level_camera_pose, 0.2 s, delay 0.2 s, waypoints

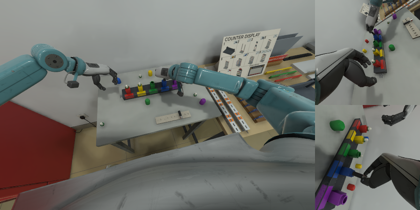R 39 432 447, 18 72 67, -96 -2 27, 3, tips 15 33 124, 16 56 125, 7 45 63. L -239 399 344, 0 100 0, -71 0 -70, 44, tips 15 -17 124, 24 -76 126, 6 -76 125. Base. Camera 552, 0 87 50, 100 0 0
R510608362518572567404498527003t500500500i500500500m500500500 L440600336500600500429500430044t500500500i500500500m500500500 B500500500

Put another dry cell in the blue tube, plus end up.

R509612360521558579404498527000t501507498i501493498m500500501 L440600336500600500429500430043
